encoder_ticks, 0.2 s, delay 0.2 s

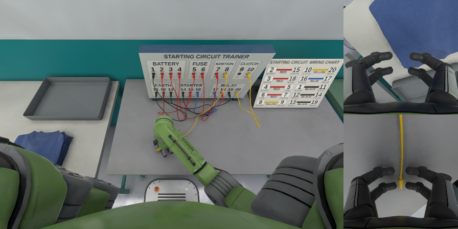R joints -41 -24 50 73 46 -122 -123, 332 48 828, -4 6 -100, -89 -46 1, 20, tips 19 -18 129, 18 17 129, -18 17 129, -18 -17 129. L joints 72 0 76 29 134 135 -57, 247 643 977, 7 -3 -100, 44 90 0, 33, tips 18 25 131, 18 -24 131, -18 -24 131, -18 24 131. Torso joints 767. Base. Head 0 60. Camera 98 3 1597, 50 0 -87, 0 -100 0
1578,1779,2618,2877,2575,658,650,20,19,-18,129,18,17,129,-18,17,129,-18,-17,129,2864,2052,2915,2379,3575,3582,1398,33,18,25,131,18,-24,131,-18,-24,131,-18,24,131,767,0,0,2048,2049,2731

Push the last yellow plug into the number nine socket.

1577,1791,2590,2870,2552,697,625,10,19,-14,128,18,7,127,-18,9,127,-18,-9,127,2863,2053,2914,2378,3574,3582,1399,33,18,25,131,18,-24,131,-18,-25,131,-18,24,131,767,0,0,2048,2049,2730
